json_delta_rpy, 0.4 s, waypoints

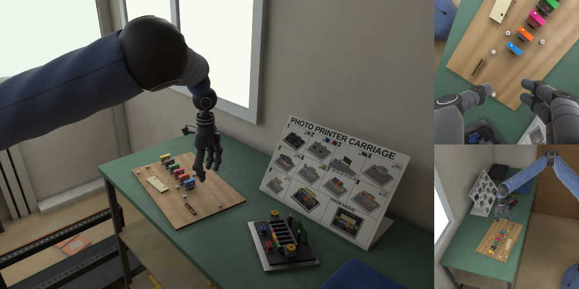R 183 -964 123, 0 -1 -100, 63 -78 1, 54, tips 0 -39 177, 15 37 179, -15 38 178. Base. Camera -692 -567 736, 79 -39 -47, -45 -89 -1

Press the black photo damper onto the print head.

{"arm": {"position": {"x": 139.3, "y": 28.5, "z": -3.9}, "rotation": {"roll": -0.2, "pitch": -0.2, "yaw": -9.7}, "grip": 0.36, "thumb": {"thumb_x": 0.0, "thumb_y": -0.3, "thumb_z": -0.1}, "index": {"index_x": 0.0, "index_y": 0.1, "index_z": -0.1}, "middle": {"middle_x": 0.0, "middle_y": 0.1, "middle_z": 0.6}}}
